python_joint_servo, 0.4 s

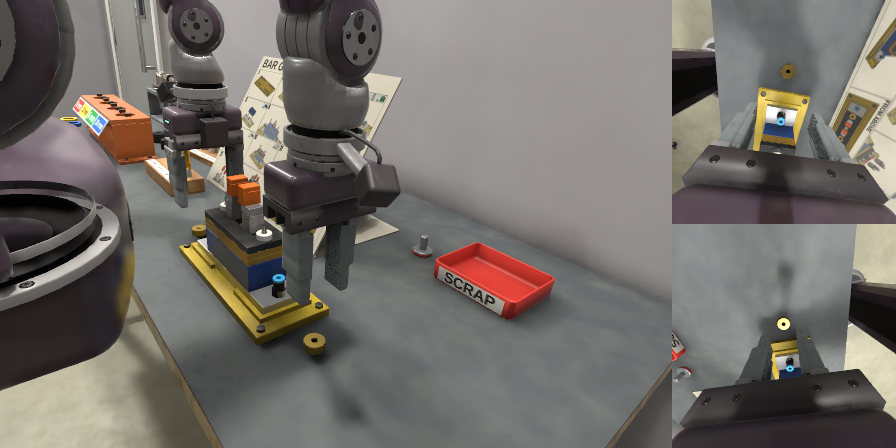R joints -6 2 38 125 1 13 -85, 296 -162 94, 1 1 -100, -100 -1 -1, 36. L joints -17 3 39 123 -2 15 -70, 295 120 94, 1 1 -100, 100 2 1, 72. Torso joints 712. Base. Camera 90 -442 317, 57 71 -42, 80 -60 6
right.servo_j([-0.108, 0.043, 0.670, 2.187, 0.021, 0.234, -1.490])
right.gripper.move(0.036)
left.servo_j([-0.293, 0.044, 0.685, 2.145, -0.040, 0.263, -1.221])
left.gripper.move(0.072)
torso.move(0.712)
base.move(0.000, 0.000, 0.000)

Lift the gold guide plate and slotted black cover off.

right.servo_j([-0.202, -0.027, 0.591, 2.209, 0.016, 0.362, -1.391])
right.gripper.move(0.024)
left.servo_j([-0.583, 0.154, 0.645, 2.009, -0.010, 0.336, -0.968])
left.gripper.move(0.073)
